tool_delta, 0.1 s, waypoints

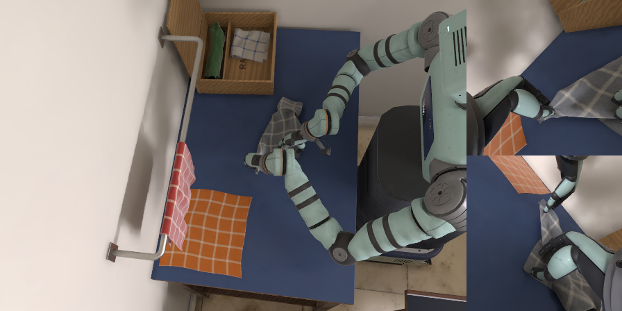R 75 1348 568, 0 100 -3, -100 0 3, 26, tips 13 20 104, 18 59 105, 3 59 105. L -43 1317 512, 4 99 13, 96 0 -29, 0, tips 12 -29 106, 15 -41 105, 2 -42 106. Base. Camera 1364, -8 92 38, 100 9 0

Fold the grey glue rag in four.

R499500505500501501499t500500500i500500500m500499499 L500499501t502481494i501510496m501507497 B499500500
